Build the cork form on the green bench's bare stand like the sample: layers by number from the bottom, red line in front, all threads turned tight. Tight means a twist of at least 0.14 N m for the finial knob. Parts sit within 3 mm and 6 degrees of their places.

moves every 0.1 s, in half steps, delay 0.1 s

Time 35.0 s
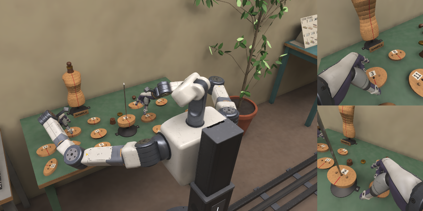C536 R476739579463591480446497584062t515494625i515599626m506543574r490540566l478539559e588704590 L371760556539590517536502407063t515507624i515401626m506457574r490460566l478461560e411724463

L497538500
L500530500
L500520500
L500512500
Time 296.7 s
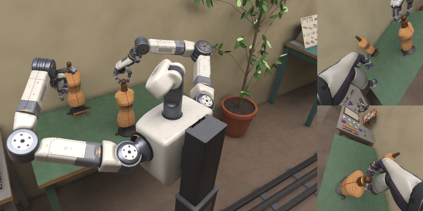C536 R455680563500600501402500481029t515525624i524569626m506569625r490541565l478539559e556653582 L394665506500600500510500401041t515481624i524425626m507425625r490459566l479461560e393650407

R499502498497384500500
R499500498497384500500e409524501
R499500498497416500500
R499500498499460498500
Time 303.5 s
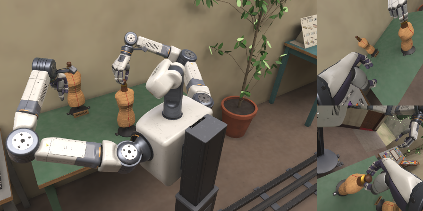C536 R456680563499600500452500413029t515525624i524569625m506569625r490540566l479539559e540659583 L394665506500600500510500401041t515481624i524425626m507425625r490459566l479461560e393650407

R501502502500508497500
R501500502500546497500t499500500i500495500m500496500e542488502
R501500502500586500500t500499500i500499500m500496501
R503498500501610502500m500495501
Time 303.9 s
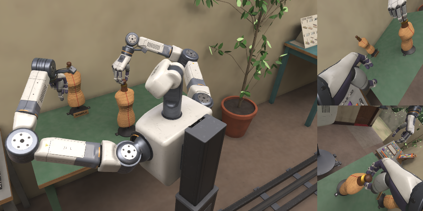C536 R455680563501600500428501430024t515526625i524565626m506565625r490540566l479539559e547658583 L393666506500600500510500401041t515481624i524425626m507425625r490459566l479461560e393650406

R503498500501616502500t500503500i499498500m500500499e575466492
R500500500501612502500t501509498i499494498m500497497r500500499l500500499
R500500500501610502500t501514496i499491497m500493496r500500497l500500497
R500500500501608502500t502516495i499490497m500492497
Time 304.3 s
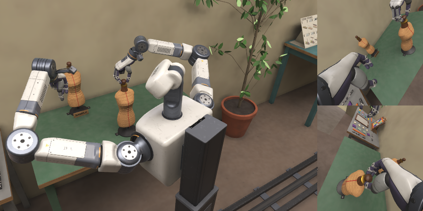C536 R456681563501600500401501510020t514529624i524564625m506565625r490540564l479539558e558650581 L394666506500600500510500401041t515481624i524425626m507425625r490459566l479461560e393650407

R500498500501610502500r500500497e484440480
R500498500500612500500r500500497l501501498
R498498501500614500500l501501498e438430470
R498498501500616500500r500500497l501501498
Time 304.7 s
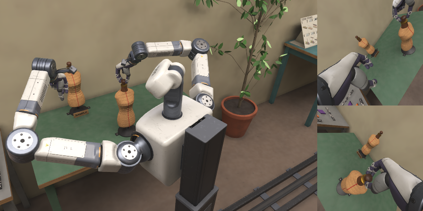C536 R456681563501600499429501570020t515529624i525564625m507564625r490540561l479540555e551638577 L394665506500600500510500401041t515481624i524425626m507425625r490459566l479461560e393650407

R498498501501618502500t502514496m499494498r500500497l500500498
R498498501503618500500i498492498l500500498e402448453
R500498500502616499500t503515496r500501498l500500498e408434432
R500500500500618497500r500501498l500501498e415424415
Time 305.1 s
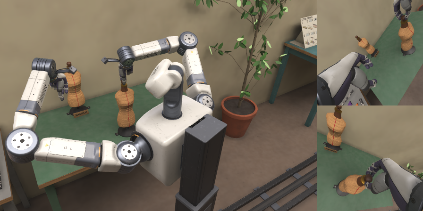C536 R456681563500600500512500599020t515528624i524563626m506563625r490540558l479540552e533627567 L394666506500600500510500401041t515481624i524425626m507425625r490459566l479461560e393650406

R501498502499616498500e419438414
R501498502500616500500r500501499e421460422
R501498502500616500500t504511497i498494498m500497499l500501499e426486441
R501498502500616500500t506513497i498494498m500495499r499502499
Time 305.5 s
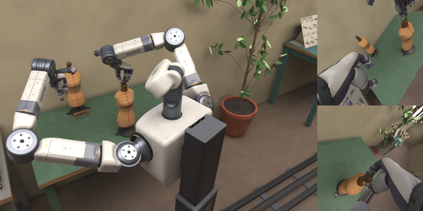C536 R456681563500600500574500568019t510529624i525563626m506564625r490541557l478541551e517618552 L393666506500600500510500401041t515481624i524425626m507425625r490459566l479461560e393650407

R501498502500616500500t509515496i498492497m500495498e443518479
R500500503500584500500t510516496i498491497
R498500501500542500500
Re495500497
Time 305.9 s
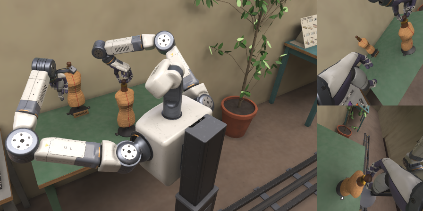C536 R455680563500600500599500516019t511529624i524563625m506564625r490543556l478542551e509620549 L393666506500600500510500401041t515481624i524425626m507425625r490459566l479461560e393650406

hold
Rt511516495
hold
R500500500500500500500
hold
